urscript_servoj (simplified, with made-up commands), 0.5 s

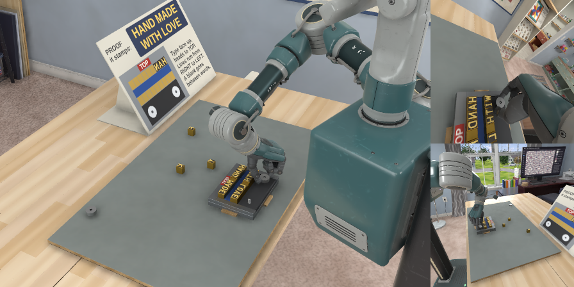R joints 99 22 -119 115 -82 100 17, 377 -104 50, 0 -3 -100, -29 -96 3, 11, tips 13 29 124, 15 65 125, 6 44 69, -10 40 62, -21 39 55. Torso joints 749. Camera -283 707 885, 59 -57 -58, -70 -72 0
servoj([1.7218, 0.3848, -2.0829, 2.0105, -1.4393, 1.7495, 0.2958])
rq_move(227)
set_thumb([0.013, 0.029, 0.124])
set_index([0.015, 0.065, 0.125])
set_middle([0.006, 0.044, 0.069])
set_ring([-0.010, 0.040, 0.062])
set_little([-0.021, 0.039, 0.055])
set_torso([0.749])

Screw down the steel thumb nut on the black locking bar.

servoj([1.8302, 0.3821, -2.2527, 2.3469, -2.0026, 1.6536, -0.2282])
rq_move(213)
set_thumb([0.013, 0.025, 0.124])
set_index([0.015, 0.068, 0.125])
set_middle([0.006, 0.044, 0.070])
set_little([-0.021, 0.040, 0.056])
set_torso([0.751])
